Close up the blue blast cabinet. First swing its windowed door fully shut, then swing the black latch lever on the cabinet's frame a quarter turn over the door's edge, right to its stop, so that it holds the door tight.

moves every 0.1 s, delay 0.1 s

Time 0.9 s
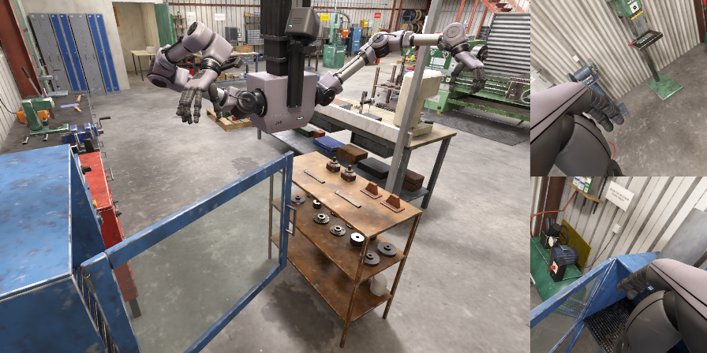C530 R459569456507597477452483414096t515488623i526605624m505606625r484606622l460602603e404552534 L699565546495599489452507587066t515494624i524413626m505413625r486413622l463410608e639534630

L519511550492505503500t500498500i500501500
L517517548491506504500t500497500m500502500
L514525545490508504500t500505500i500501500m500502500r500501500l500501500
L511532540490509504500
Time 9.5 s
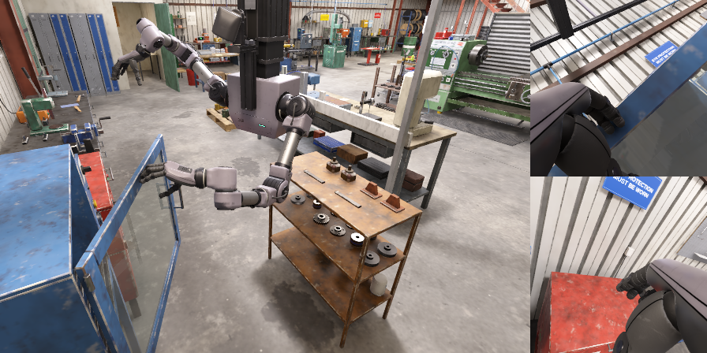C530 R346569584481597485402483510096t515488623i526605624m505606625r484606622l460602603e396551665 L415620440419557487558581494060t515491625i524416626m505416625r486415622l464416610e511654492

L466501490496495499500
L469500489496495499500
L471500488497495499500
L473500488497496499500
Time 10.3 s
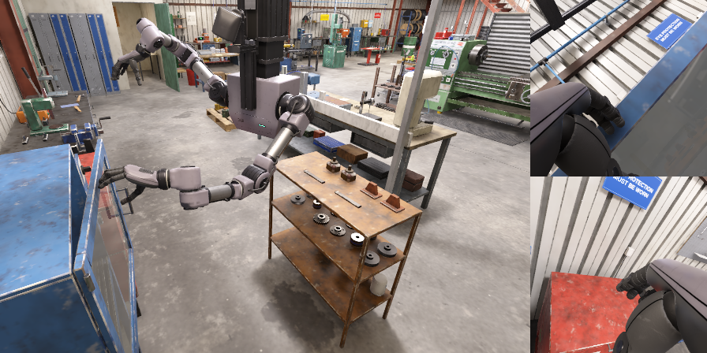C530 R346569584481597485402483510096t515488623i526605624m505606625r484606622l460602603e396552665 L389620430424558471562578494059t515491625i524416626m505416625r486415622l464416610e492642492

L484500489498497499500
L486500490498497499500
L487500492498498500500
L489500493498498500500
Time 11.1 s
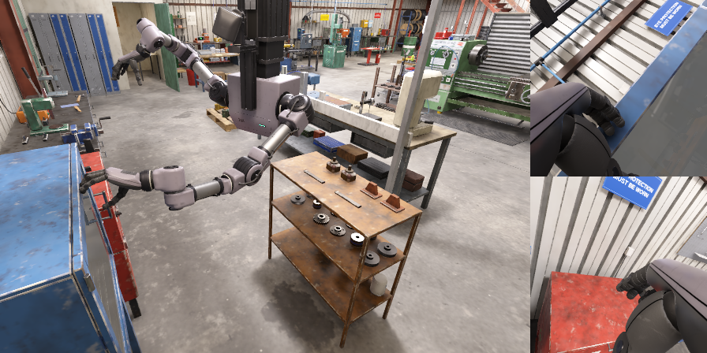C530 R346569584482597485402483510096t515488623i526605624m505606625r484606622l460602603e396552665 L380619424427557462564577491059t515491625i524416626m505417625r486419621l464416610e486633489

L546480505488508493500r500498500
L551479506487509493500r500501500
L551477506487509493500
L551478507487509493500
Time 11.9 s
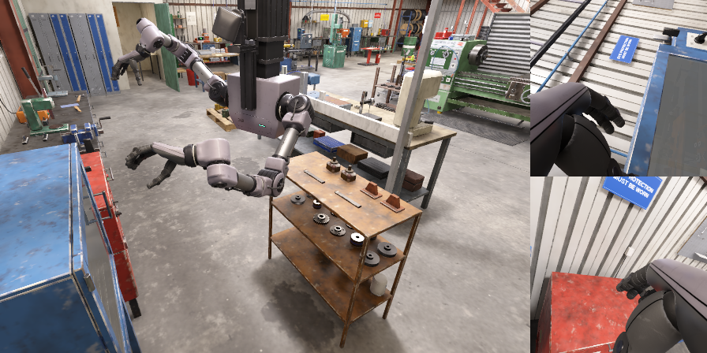C530 R346569584482597484402483510096t515488623i526605624m505606625r484606622l460602603e396552665 L417602428429556457570554454060t515491625i524416626m505415626r486416622l464416610e508639478

hold
hold
hold
hold
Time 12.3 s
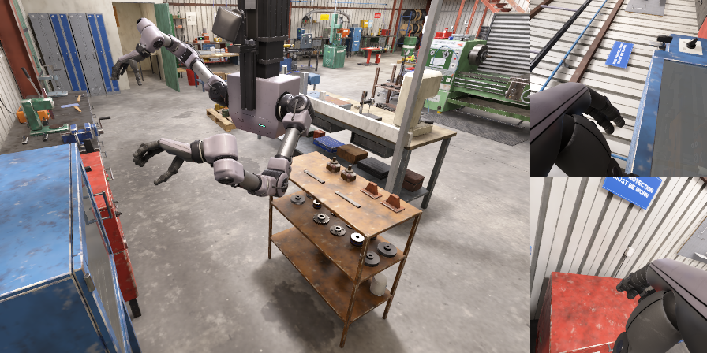C530 R346569584482597484402483510096t515488623i526605624m505606625r484606622l460602603e396552665 L421601428429556457570552451060t515491625i524416626m505415626r486416622l464416610e510638476

B498494497
B495483491
B491471484
B487460478
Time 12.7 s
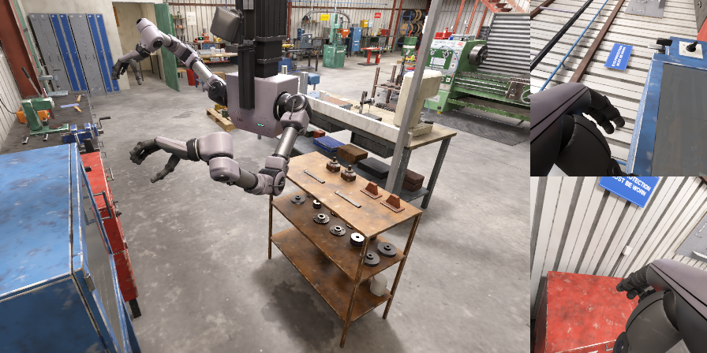C530 R343569590481597485402483512096t515488623i526605624m505606625r484606622l460602603e395552668 L416601433428556459569552449060t515491625i524416626m505415626r486416622l464416610e507638479

B484451473
B482443469
B480439467
B479437466
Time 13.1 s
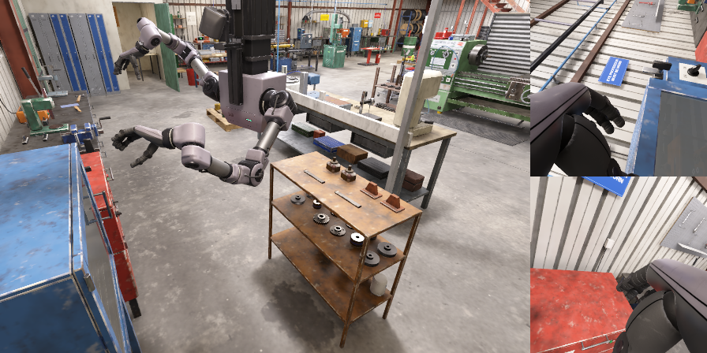C530 R331569621480597486403483520096t515488623i526605624m505606625r484606622l460602603e390552693 L390601459425556465565552444060t515491625i524416626m505415626r486416622l464416610e487638495

B480439467
B481443469
B483448471
B485455475
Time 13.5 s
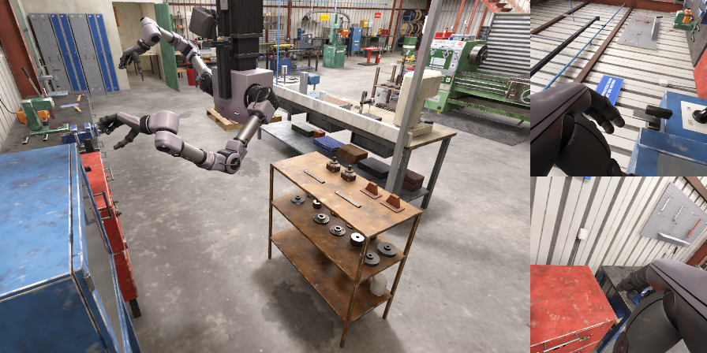C530 R320569660479597488406483529096t515488623i526605624m505606625r484606622l460602603e385552726 L363601492422556472559552438060t515491625i524416626m505415626r486416622l464416610e463638519

B489465481
B493477487
B496489493
hold
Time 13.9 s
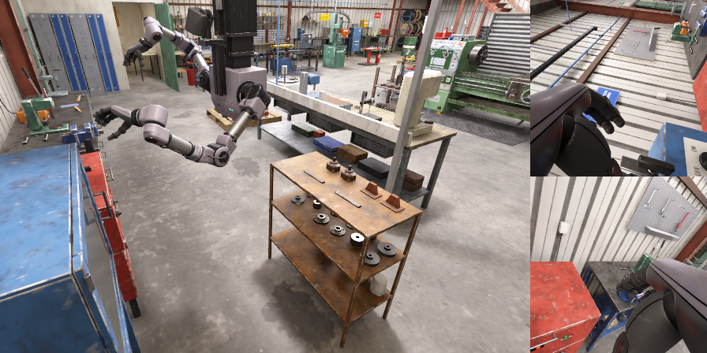C530 R316569681478597489407483534096t515488623i526605624m505606625r484606622l460602603e384552746 L351601511420556476556552435060t515491625i524416626m505415626r486416622l464416610e450638535

hold
hold
hold
hold
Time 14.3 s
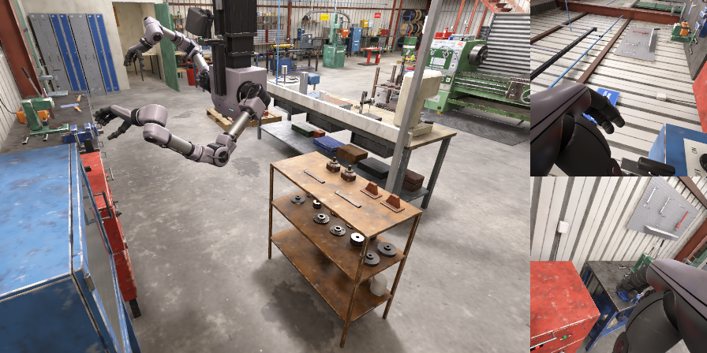C530 R317569681478597489408483534096t515488623i526605624m505606625r484606622l460602603e385552746 L351601511420556476556552435060t515491625i524416626m505415626r486416622l464416610e449638536

L496503500495501498500t500498500i500502500m500503500r500502500l500501500
L491507500490503496500t500496500i500504500m500505500r500505500l501504500
L485511500487504494500t500496500i500505500m500505500
L482515499486504493500t500496500i500505500m500505500r500505500l501504500
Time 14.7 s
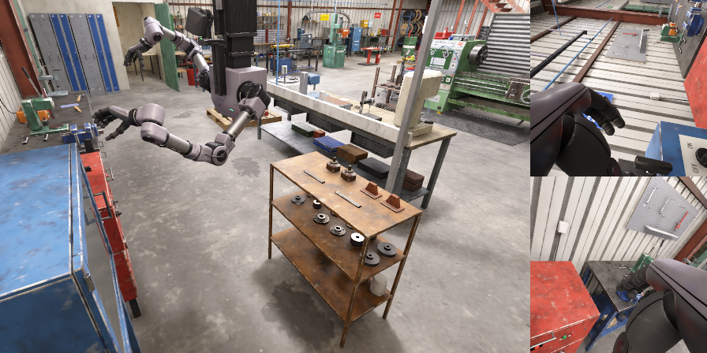C530 R316569681478597490408483534096t515488623i526605624m505606625r484606622l460602603e385552746 L348603511422556473555543429055t515488625i524419626m505419626r486419622l465418610e447637536

L480516498485504493500t500496500i500505500m500506500r500505500l501503500
L480516496485504494500t500496500i500505500m500506500r500505500l501503500
L481515495484504494500t500496500i499506500m500506500r500505500l501503500
L483514495485504493500t500496500i499506500m500506500r500505500l501503500
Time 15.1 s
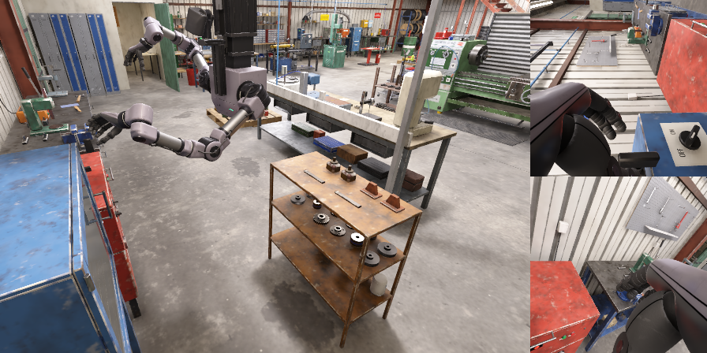C530 R316569681478597490408483534096t515488623i526605624m505606625r484606622l460602603e385552746 L340610509426557465554521419044t515484625i523425626m505425626r487425622l466422610e441632538

L485512495487503494500t500496500i499506500m500506500r500505500l501503500
L487510495489503495500t500495500i499506500m500506500r500505500l501503500
L490508495493502497500t500495500i499506500m500506500r500505500l501504500
L493504496t500495500i499506500m500506500r500505500
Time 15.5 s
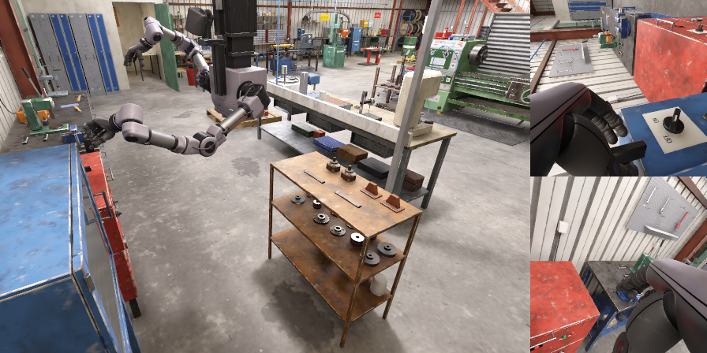C530 R316569681478597490408483534096t515488623i526605624m505606625r484606622l460602603e385552746 L334615507428556459551501414031t515479625i522433626m505433626r487431622l466426610e436627539

L497503498t500495500i499506500m500506500r500505500l501504500
Lt500495500i499506500m500506500r500506500l501504500
Lt500495500i499507500m500506500r500506500l501505500
Lt500494500i499507500m500506500r500506500l501505500
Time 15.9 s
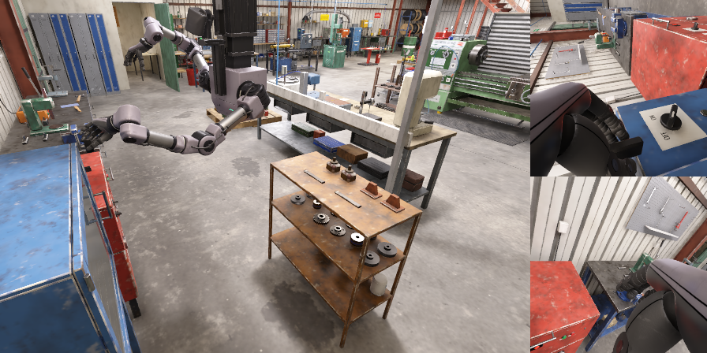C530 R316569681478597490408483534096t515488623i526605624m505606625r484606622l460602603e385552746 L333616506428556458551500414018t515473625i522440626m505440626r488437622l467431610e435625539

Lt500495500i499507500m500506500r501506500l501506500
Lt500494500i499506499m500501499r501506500l501506500
Lt500494498m500503498r501506500l501507500
Lt501483495i499510496m500506497r501508500l502508500
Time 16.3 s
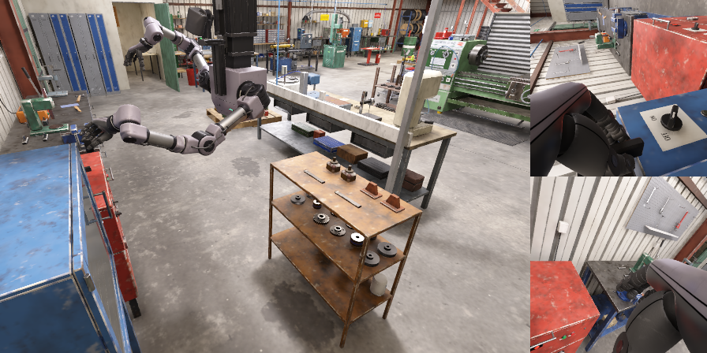C530 R316569681478597490408483534096t515488623i526605624m505606625r484606622l460602603e385552747 L333615506428556458551500414010t515469625i521445627m505444626r488445622l469438610e435625539

L500500498503500502500t503473489i499516493m500509496r500505498l502509500
L501500498508500505500t503470487i499518492m500509496r501507497l502509499
L501500498512500507500t504469487i499518492m500509496r501508496
L501500498515500508500t504470487r501508497l501504500
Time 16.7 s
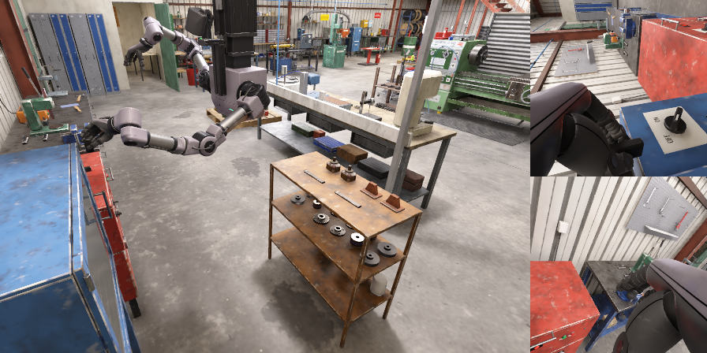C530 R316569681478597490408483534096t515488623i526605624m505606625r484606622l460602603e385552746 L333616506426555463550509414007t514467624i521446626m505445625r489445623l471449609e436626539

L501500498516499509500r501508496
L501501497517499510500
L501501497517499510500
L501501497517499510500
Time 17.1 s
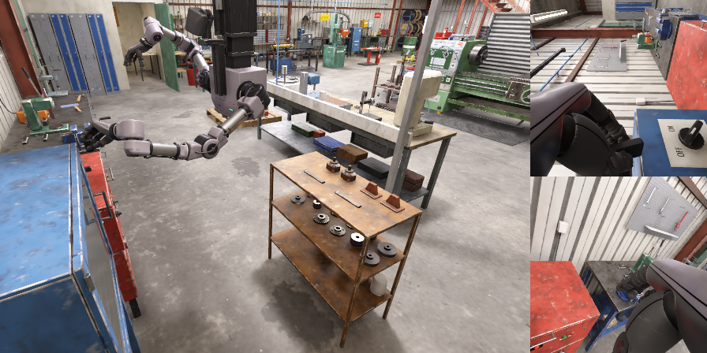C530 R316569681478597490408483534096t515488623i526605624m505606625r484606622l460602603e385552746 L333615506418552475547535419007t514467624i521446626m505445625r489445623l472451610e438629538

L501502497517499510500
L501502497517500510500
L501502497516500509500
L501503498516499509500
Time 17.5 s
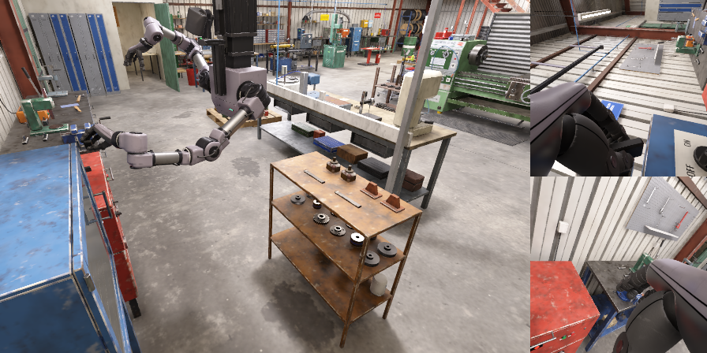C530 R316569681478597490408483534096t515488623i526605624m505606625r484606622l460602603e385552747 L333615506411544487540560430006t514467624i521446626m505445625r489445623l472451610e440633540

L501503498517499509500
L501503498517499509500t505471488
L501504498517499509500
L501504498517499509500
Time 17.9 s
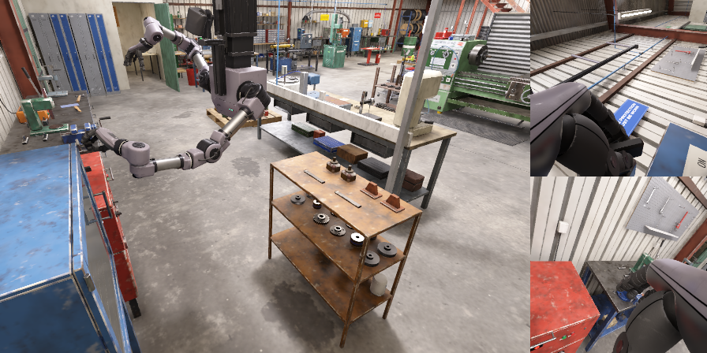C530 R316569681478597489408483534096t515488623i526605624m505606625r484606622l460602603e385552746 L333615506406534496530579447007t515467624i521446626m505445625r489445623l472451610e440636542

L501505498517500509500
L501505498517500509500
L501505498518499509500
L501505498517499509500
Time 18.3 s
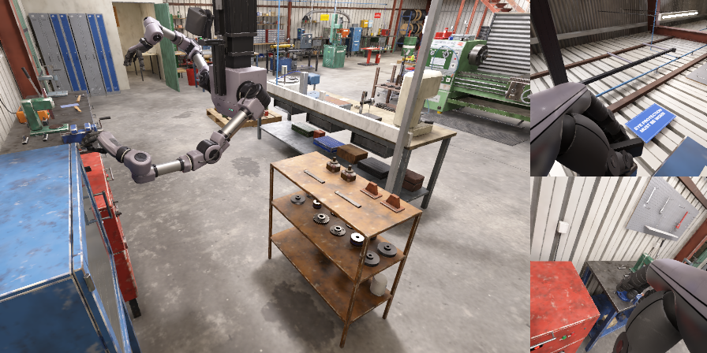C530 R316569681478597490408483534096t515488623i526605624m505606625r484606622l460602603e385552746 L333615506402520503518593467007t515467624i521446626m505445625r489445623l472451610e439639546

L500506499517499509500
L500506499517499508500
L500506499517500508500
L500506499517500508500
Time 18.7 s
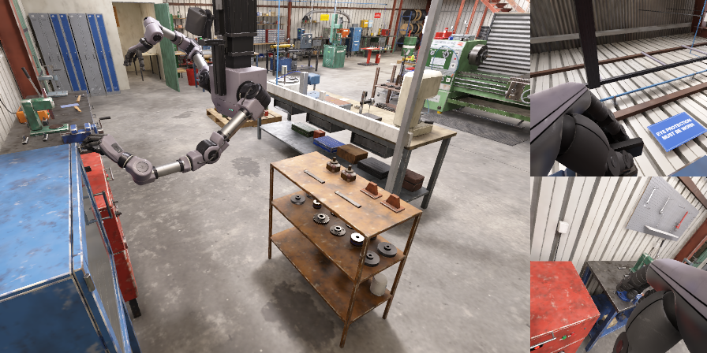C530 R316569681478597490408483534096t515488623i526605624m505606625r484606622l460602603e385552746 L333615506400505506504599490007t515467624i521446626m505445625r489445623l472451610e437642552

L500507499516500508500
L500507500514500506500t505471488m500509497r501509496
L500506500510500504500
L500506499507499502500
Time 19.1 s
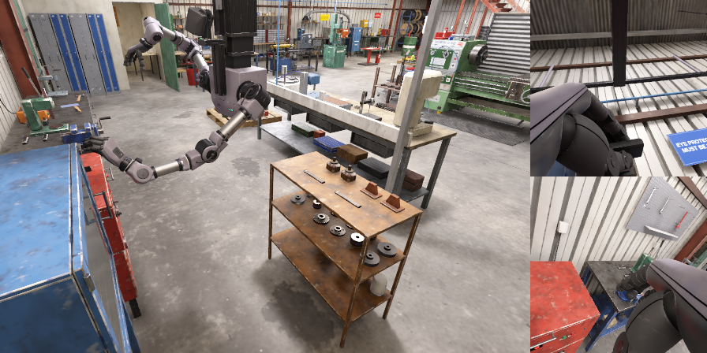C530 R316569681478597489408483534096t515488623i526605624m505606625r484606622l460602603e385552746 L333615506401492506493599510007t514466624i521446626m505444626r488443623l472451610e435643556

hold
L500505499503500500500t507472488r501513494
hold
hold
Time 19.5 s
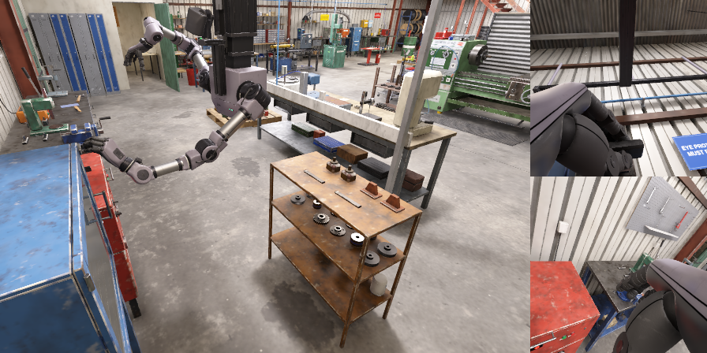C530 R316569681478597489408483534096t515488623i526605624m505606625r484606622l460602603e385552746 L333615506401489506490599514007t514466624i521446626m505443626r488442624l472451610e435643558

L500505500t505479493i499514495m500508497r501508497
L501505500t502492498i500505498m500503499r500504499
L502505501t500501500i500499500m500499500r500499500
L504504502l500499500
L507504504t500501500r500500499l500498500
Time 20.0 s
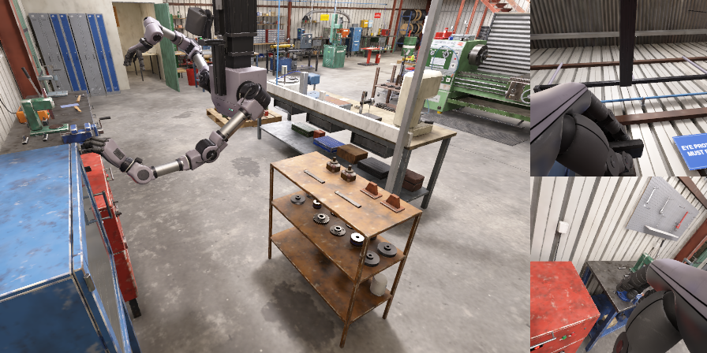C530 R316569681478597489408483534096t515488623i526605624m505606625r484606622l460602603e385552746 L333615506401490505491599514010t514467624i521443627m505441627r488439625l472451610e435643558

L511503506501500499500t500502500i500501499m500501499
L518501510500498495500t500503500i500499499m500499499r500499499l499496500
L525498512500495490500t501506500i501493499m500494499r500496498l499494500
L531495513500494486500t501507500i501488499m500491499r499494498l497487500
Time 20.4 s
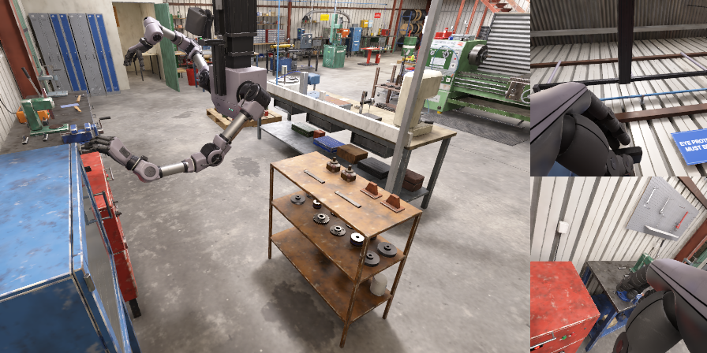C530 R316569681478597489408483534096t515488623i526605624m505606625r484606622l460602603e385552746 L339615509400495503496599514014t514469624i521443626m505439627r488437624l471448610e439650561

L534490513499493485500t501509500i501488499m500490498r499492497l497485500
L535487510498492484500t500510500i501489500m500491499r499491499l496483500
L535485508498492484500t500511500i501490500m500491499r499490500l497488500
L533484505499493485500t500510500i501491500m500491500r499491500l498489500
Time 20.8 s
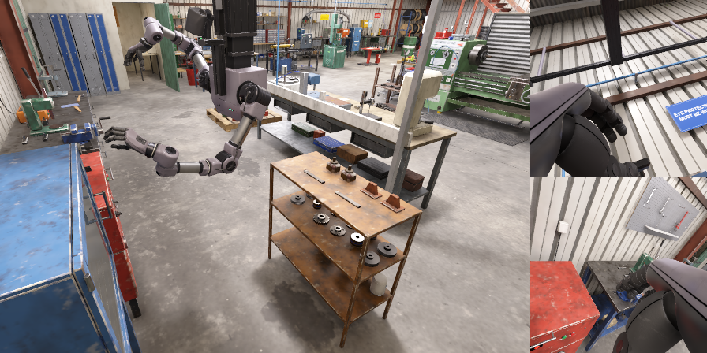C530 R316569681478597489407483534096t515488623i526605624m505606625r484606622l460602603e385552746 L353612513402519492517598513037t515480624i523428625m505428625r487427621l467430610e454662566

L529484503499494486500t500505500m500494500l498492500
L522486500499496489500t500501500
L516489499500497492500
L508494499500499495500
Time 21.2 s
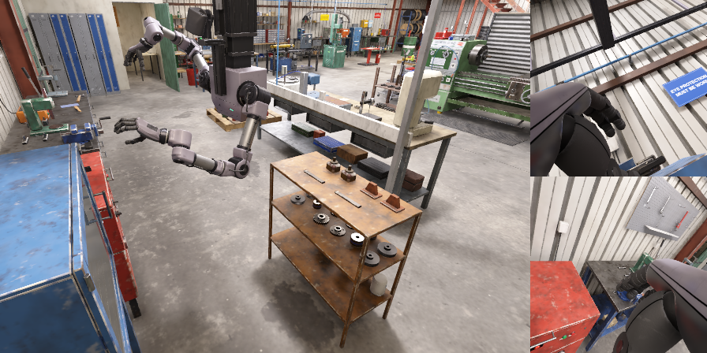C530 R317569681478597489407483534096t515488623i526605624m505606625r484606622l460602603e385552746 L364606514408536482533593514051t515486624i523421625m505421625r486420621l465421610e470663554

L503498500500500498500
hold
hold
hold
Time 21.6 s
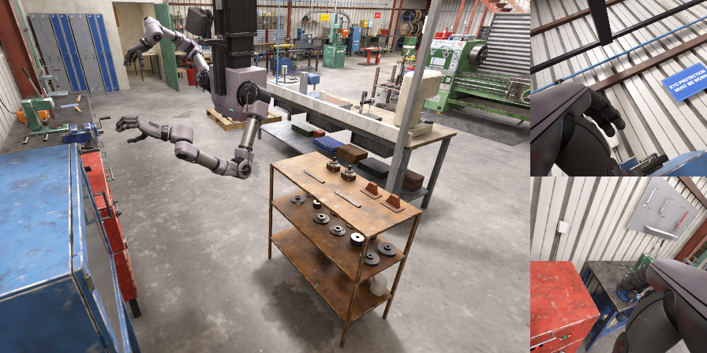C530 R316569681478597489408483534096t515488623i526605624m505606625r484606622l460602603e385552746 L366606514409538482536592515050t515486624i523421625m505421625r486420621l465421610e473662550

hold
hold
hold
hold
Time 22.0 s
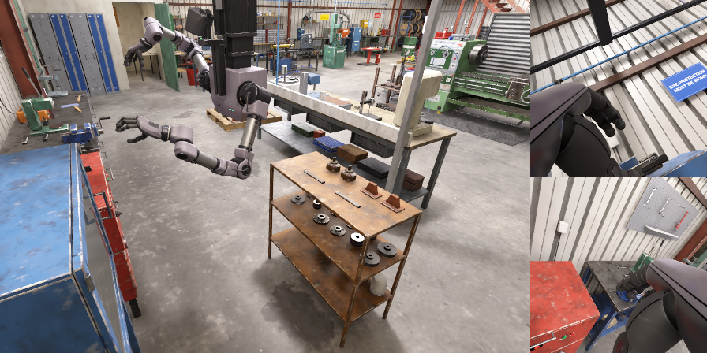C530 R316569681478597490408483534096t515488623i526605624m505606625r484606622l460602603e385552746 L366606514409538482536592515050t515486624i523421625m505421625r486420621l465421610e473662550

hold
hold
hold
hold
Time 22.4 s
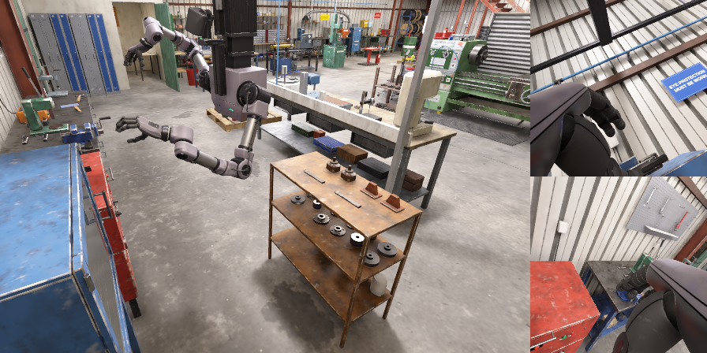C530 R316569681478597490408483534096t515488623i526605624m505606625r484606622l460602603e385552746 L366606514409538482536592515050t515486624i523421625m505421625r486420621l465421610e473662550

done
